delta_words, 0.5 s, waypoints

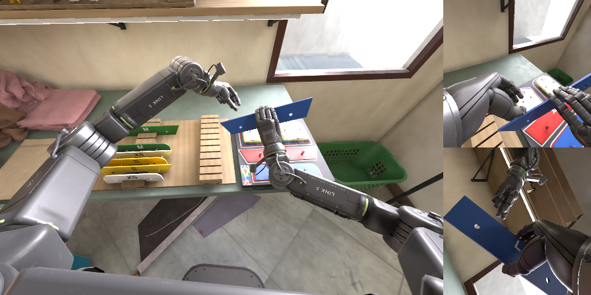R 138 396 439, 14 28 95, -41 -86 31, 54, tips 13 6 105, 18 73 106, 3 73 105, -11 73 102, -23 70 91. L 48 365 473, 62 74 -28, -21 -18 -96, 13, tips 12 -26 104, 20 -52 105, 5 -52 105, -8 -34 52, -18 -33 47. Base. Head 4 51. Camera 582, 0 78 63, 100 0 0

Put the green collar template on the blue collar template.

R right 31 down 31 near 6 tipnear 26 cw 3 tipleft 8 close 15t500513499i500494500m500496499r500498500l500500501 L left 194 down 43 away 42 tipaway 7 ccw 4 tipleft 15 open 1t500500500i500500500m500500500r500500503l500499503 B500500500 E501500
